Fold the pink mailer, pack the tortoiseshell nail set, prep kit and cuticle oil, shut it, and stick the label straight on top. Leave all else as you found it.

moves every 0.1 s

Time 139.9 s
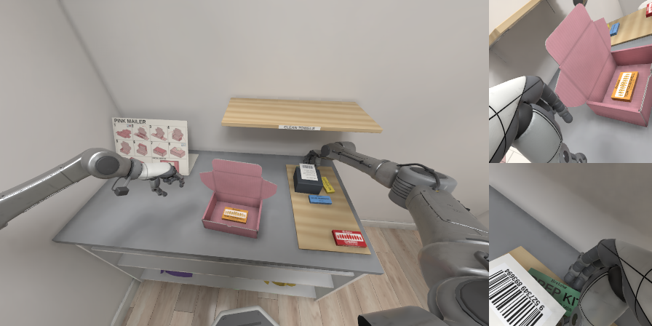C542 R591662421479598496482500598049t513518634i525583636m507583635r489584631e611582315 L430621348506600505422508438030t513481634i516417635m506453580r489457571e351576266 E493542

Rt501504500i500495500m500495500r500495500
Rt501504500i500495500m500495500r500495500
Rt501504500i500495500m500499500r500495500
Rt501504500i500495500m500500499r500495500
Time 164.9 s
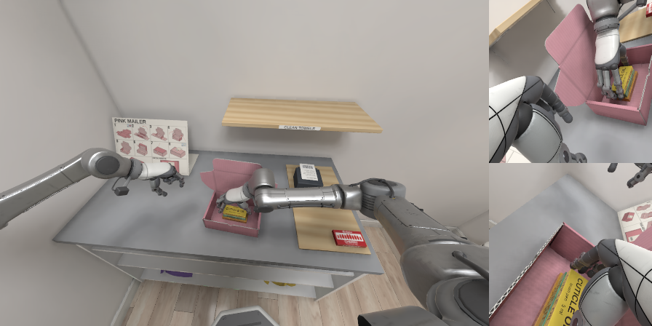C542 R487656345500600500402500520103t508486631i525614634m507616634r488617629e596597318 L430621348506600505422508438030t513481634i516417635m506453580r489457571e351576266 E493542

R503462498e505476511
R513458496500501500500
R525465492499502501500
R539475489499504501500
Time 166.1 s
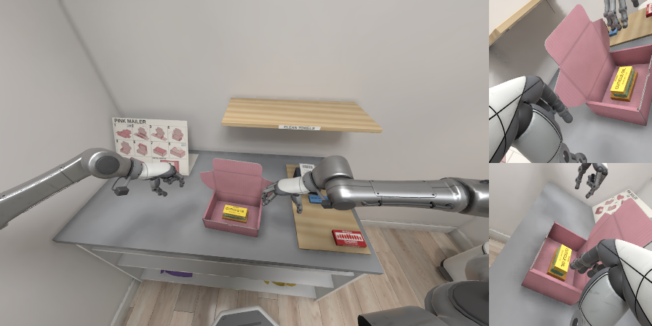C542 R534629334494600496407496536103t508486631i525614634m507616634r488617629e637565292 L430621348506600505422508438030t513481634i516417635m506453580r489457571e351576266 E493542

R548482501500509499500
R537479513502512496500
R525479523503513494500
R511486518502509495500
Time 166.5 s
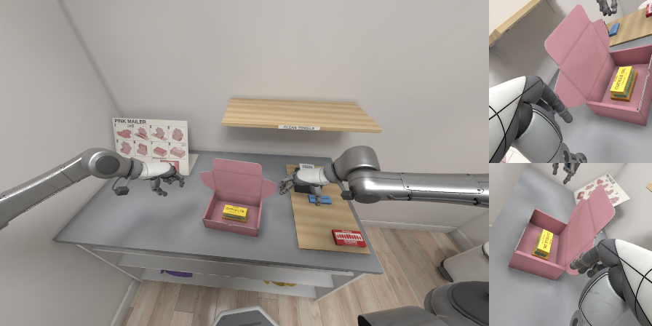C542 R548621341499600500414499551103t508486631i525614634m507616634r488617629e643551283 L430621349506600505422508438030t513481634i516417635m506453580r489457571e351576267 E493542

R504494508
hold
hold
hold
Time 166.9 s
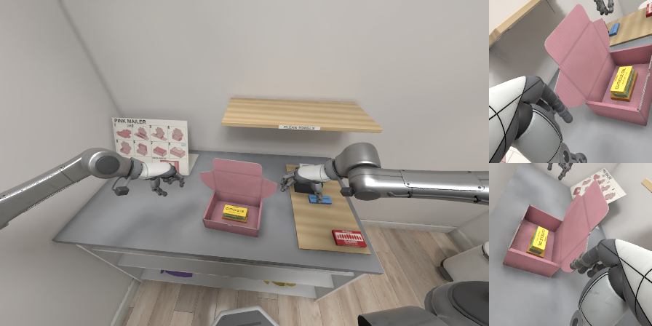C542 R548621341500600500415500552103t508486631i525614634m507616634r488617629e643550283 L430621348506600505422508438030t513481634i516417635m506453580r489457571e351576267 E493542

hold
R499500498
R498500498
hold
hold
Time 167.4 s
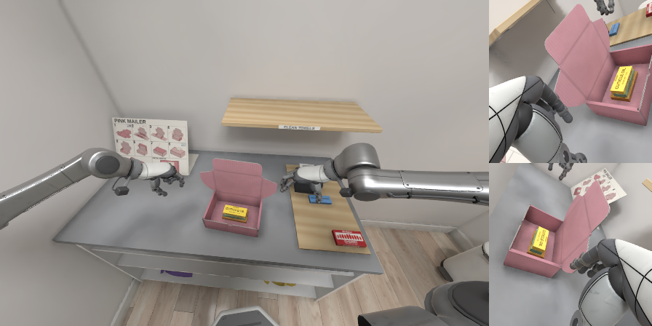C542 R548621341500600500414500552103t508486631i525614634m507616634r488617629e643551283 L430621348506600505422508438030t513481634i516417635m506453580r489457571e351576267 E493542

hold
B499502496
B494509485
B488518469
B483527453
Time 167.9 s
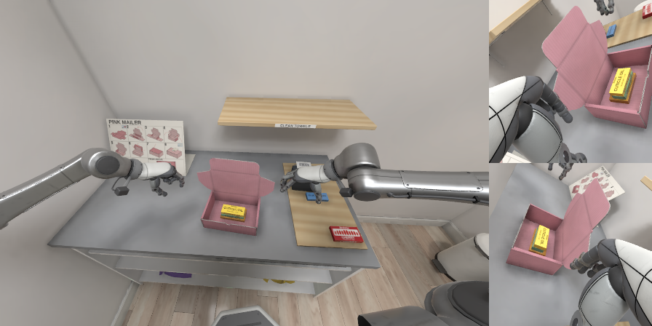C543 R548621340500600499414500552103t508486631i525614634m507616634r488617629e642551281 L429621348506600505422508438030t513481634i516417635m506453580r489457571e350576265 E493542

B479535440
B476541432
B474543427
B474543427
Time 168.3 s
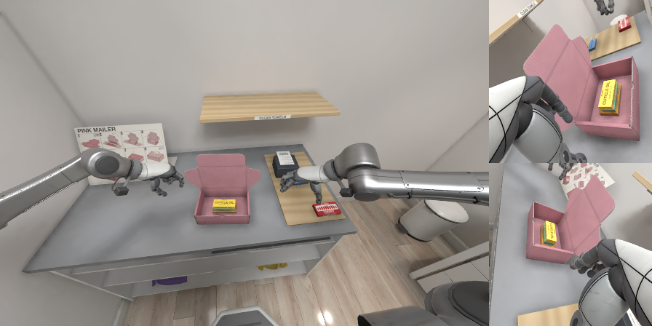C542 R548621341500600500414500552103t508486631i525614634m507616634r488617629e643551283 L430621348506600506422508438030t513481634i516417635m506453580r489457571e351576267 E493542

B476540431
B479535440
B483528452
B488519467
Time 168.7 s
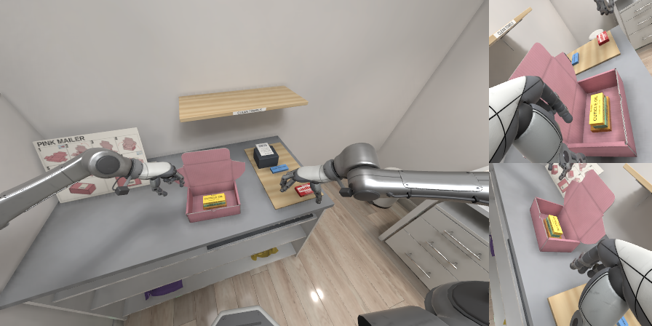C542 R548621341500600500415500552103t508486631i525614634m507616634r488617629e643551284 L430621349506600505422508438030t513481634i516417635m506453580r489457571e352576267 E493542

B494509484
hold
hold
hold
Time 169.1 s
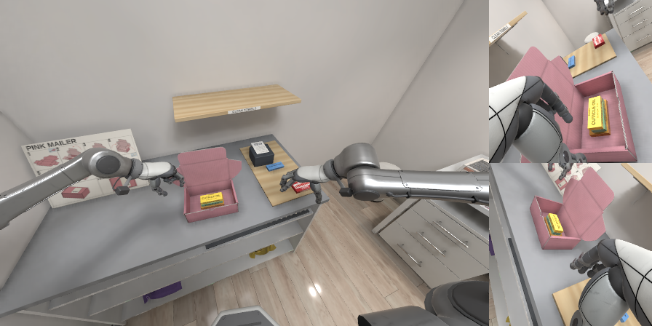C542 R548621341500600500415500552103t508486631i525614634m507616634r488617629e643551283 L430621349506600505422508438030t513481634i516417635m506453580r489457571e351576267 E493542

hold
hold
hold
hold
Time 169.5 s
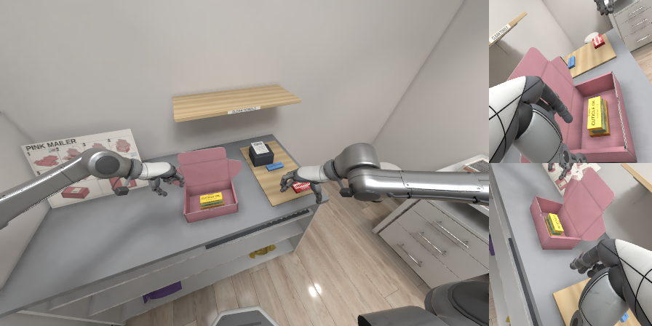C542 R548621341500600500414500552103t508486631i525614634m507616634r488617629e643551283 L430621348506600506422508438030t513481634i516417635m506453580r489457571e351576267 E493542

hold
hold
hold
hold
Rt500501501i498503499m499486500r500494501
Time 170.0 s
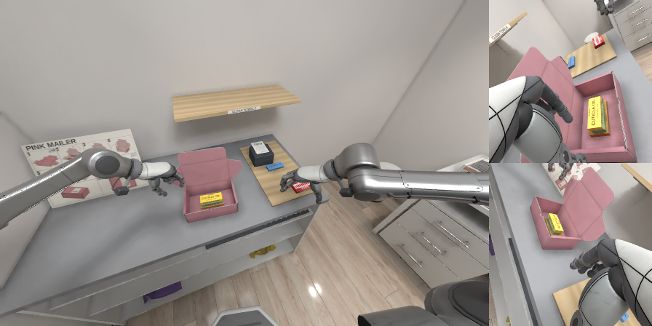C542 R548621341500600500414500552103t508486631i525614634m507616634r488617629e643551283 L430621348506600505422508438030t513481634i516417635m506453580r489457571e351576267 E493542

Rt500502501i495501499m498458491r499467500
Rt500503502i493499500m499439468r499434476
Rt501504501i494497500m500447454r501435449
Rm502472462r504462447
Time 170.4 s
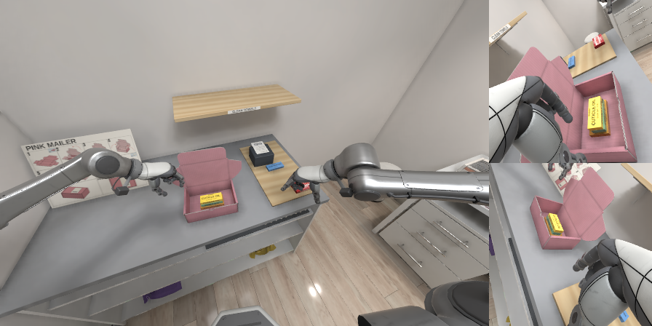C542 R548621341500600500414500552077t509489632i517613634m506551597r489546595e643551283 L430621348506600505422508438030t513481634i516417635m506453580r489457571e351576266 E493542

Rt500502501r503490467
Ri499500500m501497492r500498489
Rm500499494r500500494
Rm500500494r500500496
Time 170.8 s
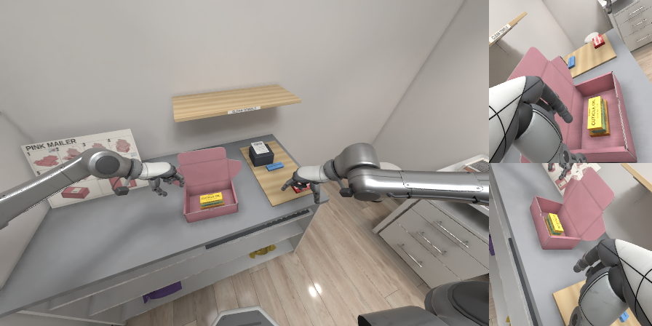C542 R548621341500600500414500552073t509490633i516612634m507546582r489543573e643551283 L430621348506600505422508438030t513481634i516417635m506453580r489457571e351576267 E493542

hold
hold
hold
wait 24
Re500513499
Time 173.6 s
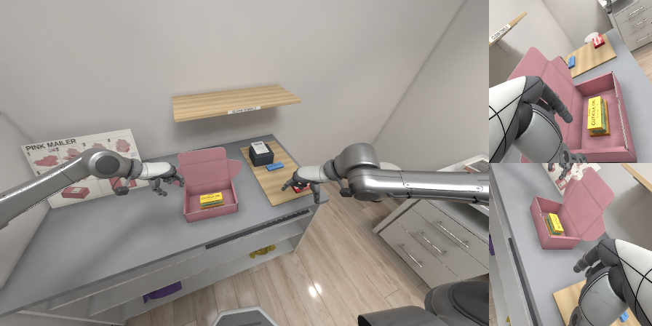C542 R548621341500600500414500552073t509490633i516612634m507547580r489543571e643551283 L430621348506600505422508438030t513481634i516417635m506453580r489457571e351576267 E493542

Re501525496
Re500529496
Re499530496
Re498534495
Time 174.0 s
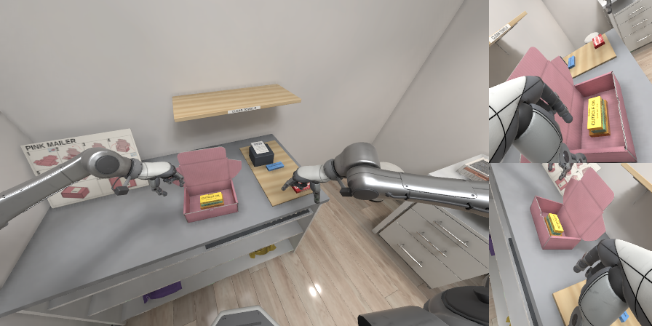C542 R548621341500600500414500552073t509490633i516612634m507547580r489543571e643561281 L430621348506600505422508438030t513481634i516417635m506453580r489457571e351576267 E493542

Re496536495
hold
hold
hold
hold
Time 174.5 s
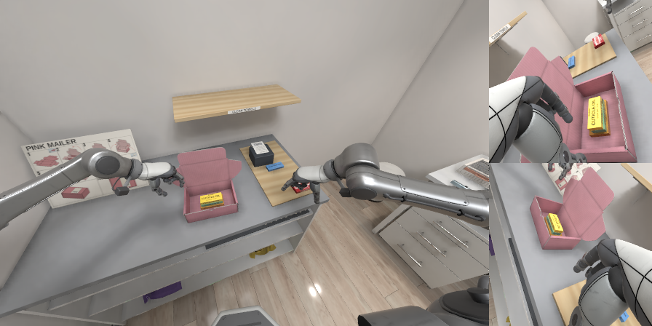C542 R548621341500600500414500552073t509490633i516612634m507547580r489543571e642570279 L430621348506600505422508438030t513481634i516417635m506453580r489457571e351576267 E493542

R494500504505495501500t500504501i500494502 L497500501505503501500i500501500
R488500510510491502500t501507501i500490502 L494500502509507502500t501496500i500505500
R485501513512488502500t501510501i500488501 L493501503512509502500t501493500i500508500
R485501513512488502500t502511500i500488500 L493501503512509502500t502490500i500511500
